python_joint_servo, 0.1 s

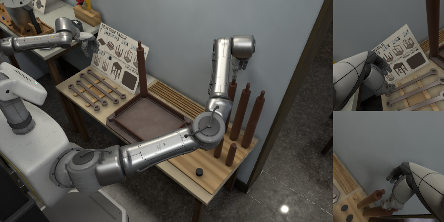R joints 84 56 -53 68 80 -74 13, 827 -330 422, 0 0 -100, 96 29 0, 61, tips 12 12 134, 25 90 135, 7 90 135, -11 90 131. L joints 44 84 -41 114 64 -63 46, 645 438 272, 0 0 -100, -100 0 0, 36, tips 14 -24 134, 25 -77 135, 6 -76 135, -11 -77 132. Torso joints 514. Base. Camera -103 -698 1218, 52 42 -74, 63 -78 0
right.servo_j([1.459, 0.969, -0.931, 1.181, 1.388, -1.287, 0.226])
right.gripper.move(0.061)
right.move_thumb(0.012, 0.012, 0.134)
right.move_index(0.025, 0.090, 0.135)
right.move_middle(0.007, 0.090, 0.135)
right.move_ring(-0.011, 0.090, 0.131)
left.servo_j([0.769, 1.460, -0.717, 1.987, 1.121, -1.097, 0.807])
left.gripper.move(0.036)
left.move_thumb(0.014, -0.024, 0.134)
left.move_index(0.025, -0.077, 0.135)
left.move_middle(0.006, -0.076, 0.135)
left.move_ring(-0.011, -0.077, 0.132)
torso.move(0.514)
base.move(0.000, 0.000, 0.000)

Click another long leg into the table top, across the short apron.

right.servo_j([1.435, 0.971, -0.931, 1.200, 1.378, -1.269, 0.236])
right.gripper.move(0.056)
right.move_thumb(0.013, 0.016, 0.134)
right.move_index(0.025, 0.086, 0.135)
right.move_middle(0.007, 0.086, 0.135)
right.move_ring(-0.011, 0.087, 0.131)
left.servo_j([0.770, 1.459, -0.718, 1.987, 1.121, -1.099, 0.807])
left.move_thumb(0.014, -0.025, 0.134)
left.move_index(0.025, -0.076, 0.135)
left.move_middle(0.006, -0.077, 0.135)
left.move_ring(-0.011, -0.076, 0.132)
